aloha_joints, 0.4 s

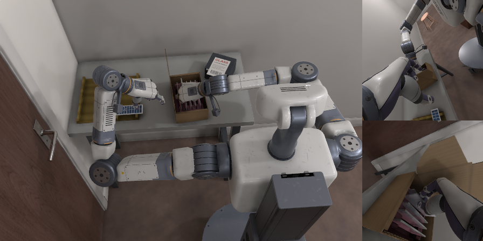R joints 87 -4 -91 91 55 -47 1, 476 265 877, 50 13 -85, -12 99 9, 0, tips 15 40 124, 25 53 126, 6 54 125, -10 43 56, -22 41 51. L joints 13 74 38 111 128 -112 -45, 318 399 1061, 16 -4 -99, -10 99 -6, 55, tips 15 1 124, 15 -94 125, 6 -44 74, -10 -40 66, -22 -39 59. Torso joints 567. Base. Camera -432 289 2049, 56 0 -83, -5 -100 -4
[0.234, 1.295, 0.662, 1.945, 2.230, -1.954, -0.788, 0.57, 0.015, 0.001, 0.124, 0.015, -0.094, 0.125, 0.006, -0.044, 0.074, -0.010, -0.040, 0.066, -0.022, -0.039, 0.059, 1.513, -0.062, -1.588, 1.585, 0.956, -0.819, 0.025, 0.00, 0.015, 0.040, 0.124, 0.025, 0.053, 0.126, 0.006, 0.054, 0.125, -0.010, 0.043, 0.056, -0.022, 0.041, 0.051, 0.567, 0.000, 0.000, 0.000]

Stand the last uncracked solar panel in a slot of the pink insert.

[0.233, 1.294, 0.661, 1.945, 2.229, -1.953, -0.789, 0.57, 0.016, 0.001, 0.124, 0.015, -0.094, 0.125, 0.006, -0.044, 0.074, -0.010, -0.040, 0.066, -0.021, -0.039, 0.059, 1.505, -0.066, -1.580, 1.537, 1.055, -0.804, -0.034, 0.00, 0.018, 0.061, 0.115, 0.022, 0.042, 0.121, 0.005, 0.045, 0.121, -0.010, 0.044, 0.055, -0.021, 0.041, 0.051, 0.567, 0.000, 0.000, 0.000]
